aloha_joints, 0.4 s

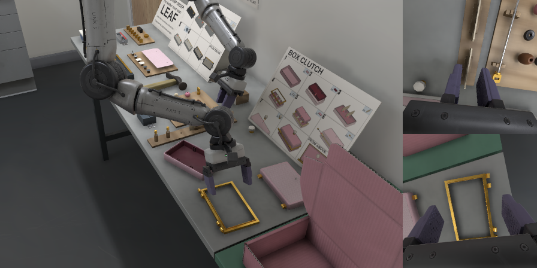R joints 15 14 -52 83 -2 -67 -120, 459 -81 112, 45 -4 -89, -10 -99 0, 94. L joints -49 -9 2 113 18 -68 75, 59 138 88, -1 -37 -93, -100 -1 1, 26. Torso joints 649. Base. Camera 1148 -534 871, -72 38 -59, 47 89 1
[-0.851, -0.153, 0.030, 1.972, 0.322, -1.190, 1.316, 0.28, 0.269, 0.245, -0.908, 1.456, -0.041, -1.173, -2.099, 1.00, 0.649, 0.000, 0.000, 0.000]

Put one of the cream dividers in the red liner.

[-0.836, -0.150, 0.032, 1.948, 0.331, -1.187, 1.311, 0.28, 0.270, 0.245, -0.908, 1.456, -0.041, -1.173, -2.099, 1.00, 0.649, 0.000, 0.000, 0.000]
